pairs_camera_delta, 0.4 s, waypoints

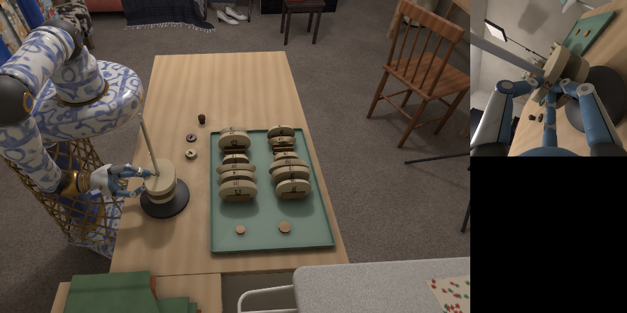R -248 59 880, 99 -7 7, -1 66 75, 8, tips 0 -17 144, 6 8 140, -6 8 141. Base. Camera 803, 0 -66 -75

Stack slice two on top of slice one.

position x=+0 y=+0 z=+0 grip=+5 thumb thumb_x=+0 thumb_y=-3 thumb_z=+0 index index_x=+2 index_y=+2 index_z=+1 middle middle_x=-3 middle_y=+2 middle_z=+1 | base forward=+0 left=+0 turn_left=+0.0
